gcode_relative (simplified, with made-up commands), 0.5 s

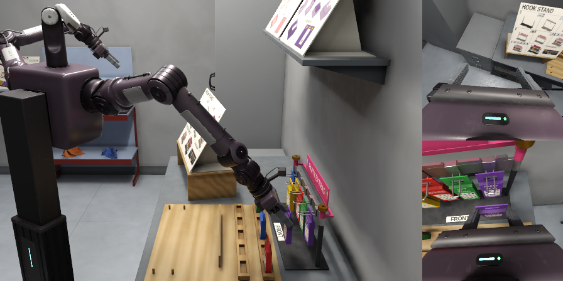R 197 -827 150, 32 -55 -77, -86 -51 0, 57. L 587 219 510, 48 -50 -72, -72 -69 0, 110. Base. Camera -929 -1208 827, 81 48 -33, 51 -86 0

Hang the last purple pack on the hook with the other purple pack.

T1 G91 G1 X0.0 Y-0.8 Z1.2 A0.0 B0.0 C0.0 S54.1
T2 G91 G1 X-0.6 Y1.0 Z0.1
